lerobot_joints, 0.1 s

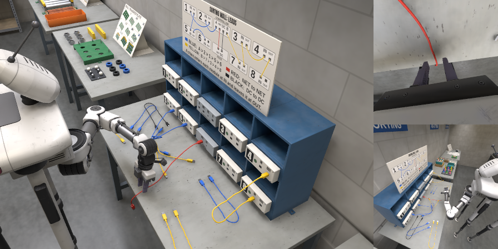R joints -66 81 95 143 -93 -95 98, 486 -35 42, -21 -2 -98, 8 -100 0, 35. Torso joints 600. Base. Camera 175 -976 1173, 39 68 -62, 87 -50 0
{"j1.pos": -66.3, "j2.pos": 81.4, "j3.pos": 95.3, "j4.pos": 142.7, "j5.pos": -92.5, "j6.pos": -95.2, "j7.pos": 97.9, "grip.pos": 32, "t1.pos": 600.4, "forward.pos": 0.0, "left.pos": 0.0, "turn_left.pos": 0.0}

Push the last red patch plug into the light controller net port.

{"j1.pos": -66.6, "j2.pos": 80.4, "j3.pos": 98.6, "j4.pos": 142.3, "j5.pos": -89.2, "j6.pos": -94.0, "j7.pos": 98.4, "grip.pos": 32, "t1.pos": 600.1, "forward.pos": 0.1, "left.pos": 0.0, "turn_left.pos": 0.0}
